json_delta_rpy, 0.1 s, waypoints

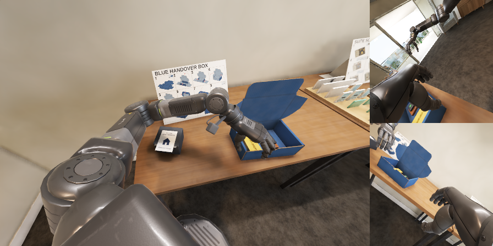R 600 -378 951, 23 39 -89, 46 76 45, 62, tips 15 9 125, 21 85 125, 4 85 125, -12 86 122, -28 88 109. L 414 46 932, 4 -26 -97, -16 95 -26, 62, tips 15 -8 124, 21 -86 126, 4 -86 125, -13 -87 122, -27 -85 110. Base. Head 41 42. Camera 101 55 1329, 50 49 -72, 65 -76 -6

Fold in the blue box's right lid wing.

{"right": {"rotation": {"roll": -0.3, "pitch": 0.2, "yaw": -0.7}, "grip": 0.65, "thumb": {"thumb_x": -0.2, "thumb_y": -0.3, "thumb_z": 0.0}, "index": {"index_x": 0.0, "index_y": 0.2, "index_z": 0.0}, "middle": {"middle_x": 0.0, "middle_y": 0.3, "middle_z": -0.1}, "ring": {"ring_x": 0.0, "ring_y": -0.2, "ring_z": 0.0}, "little": {"little_x": 0.7, "little_y": 0.1, "little_z": 0.0}}, "left": {"rotation": {"roll": 0.4, "pitch": -0.2, "yaw": 0.0}, "thumb": {"thumb_x": 0.1, "thumb_y": 0.3, "thumb_z": 0.0}, "index": {"index_x": 0.0, "index_y": -0.8, "index_z": 0.0}, "middle": {"middle_x": 0.0, "middle_y": 0.2, "middle_z": 0.0}, "ring": {"ring_x": 0.0, "ring_y": 0.2, "ring_z": 0.0}, "little": {"little_x": -0.9, "little_y": -3.6, "little_z": -1.2}}, "base": {"forward": 7.5, "left": -67.0, "turn_left": 10.0}, "head": {"pan": -0.8, "tilt": 0.0}}
